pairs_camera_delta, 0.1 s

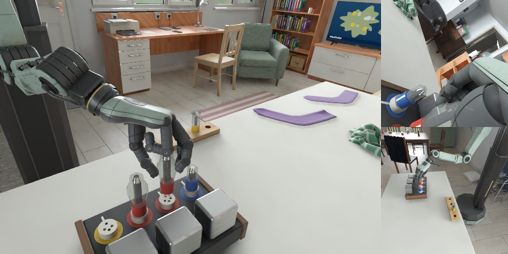R -49 79 489, 28 94 18, 96 -26 -10, 34, tips 19 28 148, 31 80 150, 8 83 149, -13 52 68. Camera 479, 4 -87 -50

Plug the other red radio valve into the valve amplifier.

position x=+0 y=+7 z=+3 rotation rx=+0.7 ry=-0.1 rz=+0.2 grip=-16 thumb thumb_x=+1 thumb_y=+20 thumb_z=-5 index index_x=-2 index_y=-10 index_z=-3 middle middle_x=+0 middle_y=-8 middle_z=-3 ring ring_x=+0 ring_y=+0 ring_z=+0
